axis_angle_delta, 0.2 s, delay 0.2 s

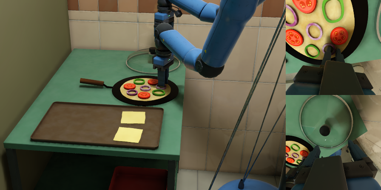R 640 -216 138, 0 0 -100, 0 -100 0, 94. L 495 4 28, 0 0 -100, 9 -100 0, 18. Base. Camera -372 1337 786, 52 -72 -46, -81 -59 0

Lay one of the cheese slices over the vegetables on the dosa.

right position: 0.0 0.0 0.0
left position: -1.5 5.7 3.8; rotation: -0.06 -0.12 0.99 1.0; gripper: 2.1
base: 0.0 0.0 0.0
